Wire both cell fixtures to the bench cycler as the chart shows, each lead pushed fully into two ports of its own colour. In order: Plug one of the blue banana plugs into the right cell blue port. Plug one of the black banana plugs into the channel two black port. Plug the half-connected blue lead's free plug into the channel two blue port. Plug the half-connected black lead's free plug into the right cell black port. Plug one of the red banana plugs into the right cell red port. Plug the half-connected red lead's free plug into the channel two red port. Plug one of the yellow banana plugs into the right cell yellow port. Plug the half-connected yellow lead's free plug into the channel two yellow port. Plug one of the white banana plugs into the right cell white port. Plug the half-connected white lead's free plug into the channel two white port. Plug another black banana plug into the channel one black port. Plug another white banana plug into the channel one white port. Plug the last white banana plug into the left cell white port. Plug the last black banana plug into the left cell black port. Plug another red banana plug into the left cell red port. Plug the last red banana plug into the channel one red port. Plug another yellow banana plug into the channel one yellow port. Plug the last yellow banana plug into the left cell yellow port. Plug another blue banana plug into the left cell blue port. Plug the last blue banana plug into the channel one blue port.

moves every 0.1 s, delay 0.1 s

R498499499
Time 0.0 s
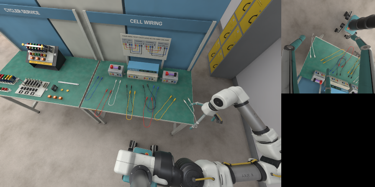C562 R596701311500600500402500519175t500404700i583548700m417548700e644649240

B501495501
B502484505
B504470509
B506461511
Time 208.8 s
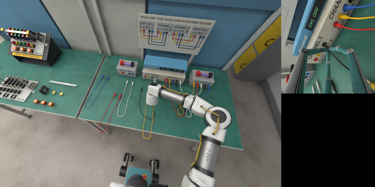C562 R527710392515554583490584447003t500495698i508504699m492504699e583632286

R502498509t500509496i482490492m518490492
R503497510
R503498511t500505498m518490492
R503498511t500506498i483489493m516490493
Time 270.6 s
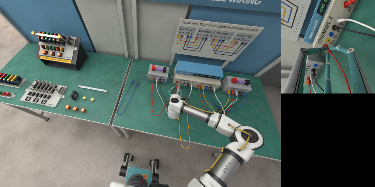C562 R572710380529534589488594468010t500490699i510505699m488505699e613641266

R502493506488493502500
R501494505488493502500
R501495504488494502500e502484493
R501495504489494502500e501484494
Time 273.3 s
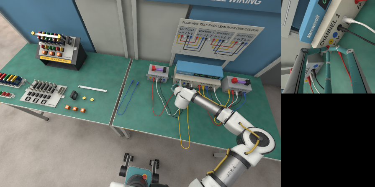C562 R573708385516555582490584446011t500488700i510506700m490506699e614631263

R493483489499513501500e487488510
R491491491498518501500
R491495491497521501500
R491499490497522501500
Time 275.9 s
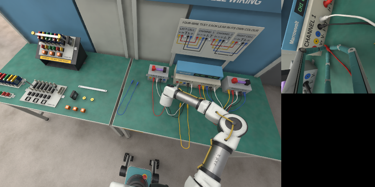C562 R574719380548559565465581453017t500484700i514505699m487506699e598635279

Rt500505500i495500500m504500501
Rt500501500i498501500m501501500
Rt500503499i495499499m504499499
Rm504500499
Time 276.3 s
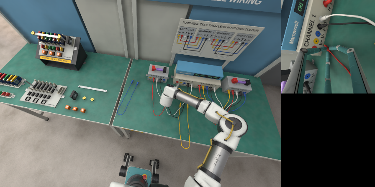C562 R574719380548559565465581453011t500488700i511504699m490504699e598635278

Rt500503499
hold
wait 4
R500498499
hold
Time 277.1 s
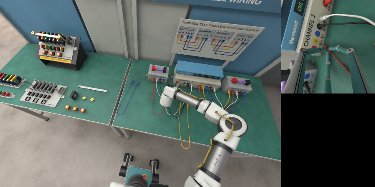C562 R574719380548559565465581452007t500490699i509503699m491503699e598635278

R499496499
R499495499
R499494499
R498494499
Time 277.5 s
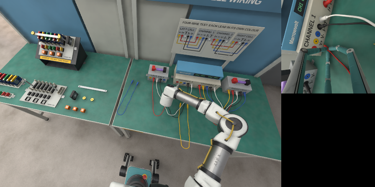C562 R574719379548559565465581452007t500491698i509504699m491504699e598635278

R495495495
R493496491e497497501
R493495491
R496493495
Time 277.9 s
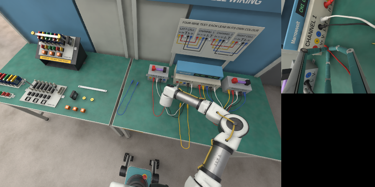C562 R573718378548559565465581452007t500491698i509504699m491504699e598634278

R497487498
R499483499
R499484499
hold
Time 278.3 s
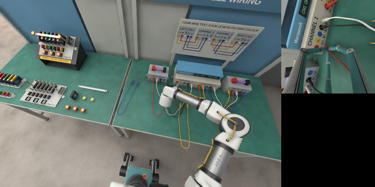C562 R572715377547559565465581452007t500491698i509504699m491504699e598632277

hold
hold
hold
hold
hold
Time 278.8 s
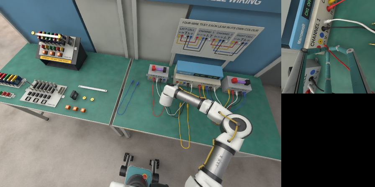C562 R572713377548559565465581452007t500491698i509504699m491504699e599631277

R497489492
R496480486
R495475482501497499500
R496478483501494499500
R497485488501488499500
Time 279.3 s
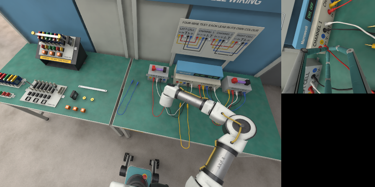C562 R572708374547558566466581453007t500491698i509504699m491504699e601628275

R499490493501483499500e527496474
R500494496502480499500e529497471
R500496497502478499500
R500498499502478499500
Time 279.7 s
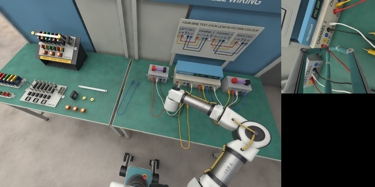C562 R571704371536557574475582449007t500491698i509504699m491504699e608625267

R500501501502479499500
R501506505502485499500
R501510508
R501514511e499510506
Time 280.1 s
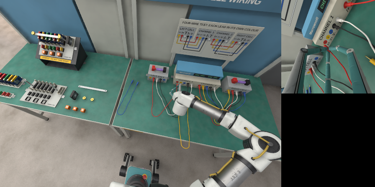C562 R570704372519555581488584446007t500491698i509504699m491504699e617627258

R501516512e495508510
R500512509
R500505505
hold
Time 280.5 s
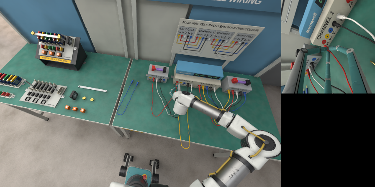C562 R570709376516554582490584446007t500491698i509504699m491504699e615629260

hold
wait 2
R502499500499502500500
R504499501499503501500
R504499503
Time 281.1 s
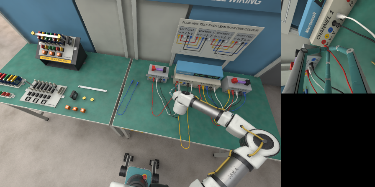C562 R570710377516554582490584446007t500491698i509504699m491504699e615630261

R503499504
R501499506
R501498507
R500498505
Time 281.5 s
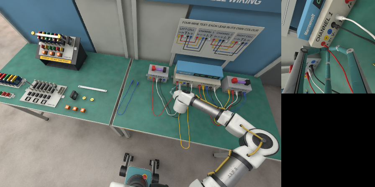C562 R572710379518555581488583446007t500491698i509504699m491504699e615630261

hold
hold
hold
hold
hold
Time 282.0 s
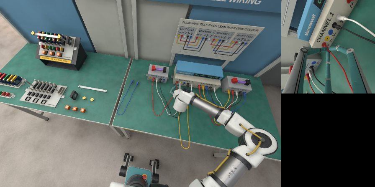C562 R572710380518555581488583446007t500491698i509504699m491504699e614630262

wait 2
R500498503500499499500t500502499i495498498m505498498
R501497506t500508497i488494495m512494495
R502497509501498499500t500515494i479489490m521489490
R502497509t500515494i476487488m524487488
R502497510t500507498i483490493m517490493
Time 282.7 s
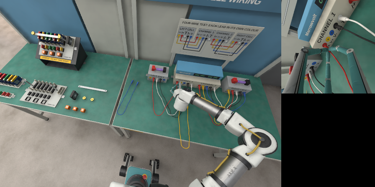C562 R573709382517555582490584446000t500497696i507503698m492504698e614630262

R502497509501499500500t500505499i483491493m516491493
R502497510i482490492m518490492
R502497511t500505498i481488491m519488491
R502498510
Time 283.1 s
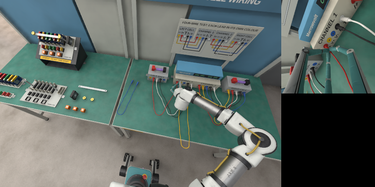C562 R573709384516555582490584446000t500500695i507505699m492506698e614631263

Rt500503499i483489492m517489493
hold
Rt500499501i489492495m512492495
Rt500495503i494495498m507495498
hold
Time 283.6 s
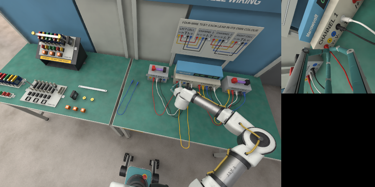C562 R573709385516555582490584446000t500500695i507506698m492506698e614631263

R500498503e499499501
R499499499t500499500e500500500
R498500497e501500499
R498500495
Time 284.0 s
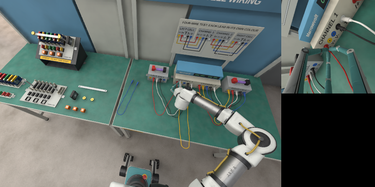C562 R573709384516555582490584446004t500495697i508505699m492505699e614630263

hold
R498499497i493498497
Rt500502499
Ri493498497
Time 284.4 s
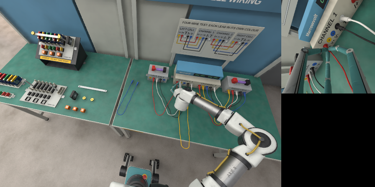C562 R573710383516554582490584447001t500494697i507503698m493503698e614630262

Ri493497498m507497498
Rt500503499i492497497m508497497
Rt500504499i490496497m509496496
Rt500503499i492497497m508497497
R499499498t500498501i498500499m502500499
R499497497t500492502i504504501m496504501
R499495496t500491502i507506501m493506501
R498488492m493506501
